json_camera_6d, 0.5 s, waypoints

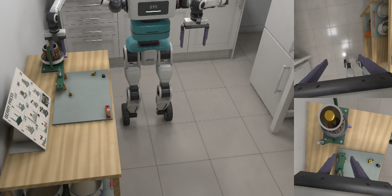R -581 -295 2116, -1 75 66, 99 -9 12, 60. L 275 -323 1925, -1 75 66, -99 10 -13, 128. Base. Camera 1354, 1 -75 -66
{"right": {"position": [-0.581, -0.295, 2.116], "rotation": [-0.154, -0.658, 0.737, 0.988, -0.094, 0.123], "gripper": 0.060}, "left": {"position": [0.275, -0.323, 1.925], "rotation": [0.161, 0.650, -0.742, -0.987, 0.095, -0.131], "gripper": 0.128}, "base": [0.000, 0.000, 0.000]}

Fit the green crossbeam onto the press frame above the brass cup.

{"right": {"position": [-0.581, -0.289, 2.119], "rotation": [-0.155, -0.655, 0.740, 0.988, -0.092, 0.126], "gripper": 0.060}, "left": {"position": [0.275, -0.323, 1.925], "rotation": [0.162, 0.650, -0.742, -0.987, 0.095, -0.131], "gripper": 0.128}, "base": [0.001, 0.000, 0.000]}
